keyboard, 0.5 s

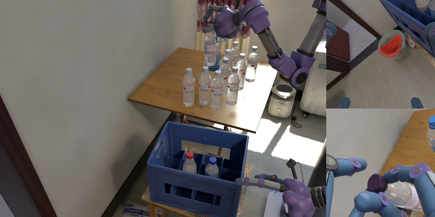R 190 524 1296, -52 47 71, 29 88 -38, 2, tips 0 -47 179, 19 1 171, 0 -26 113, -21 1 172. L 263 838 573, -79 54 29, 33 -2 94, 195, tips 0 110 179, 110 0 179, 0 -110 179, -110 0 179. Camera 1674, -3 60 80, 100 5 0

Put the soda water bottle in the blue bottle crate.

R> a64 f43 s76 k2 q20 l2 x1
